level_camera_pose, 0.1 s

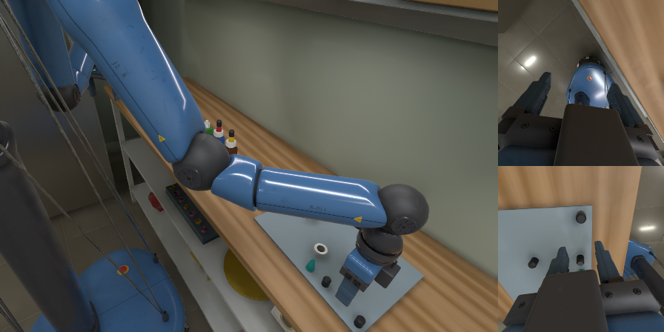R 251 484 292, 0 100 1, -75 0 -67, 44. L -541 439 1041, 0 100 4, 98 1 -19, 94. Base. Camera 555, 6 57 82, 100 -10 0
R563621323500600501425500433044 L365610510500600504598501481094 B500500500

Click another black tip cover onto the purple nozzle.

R568623315500600500427500432044
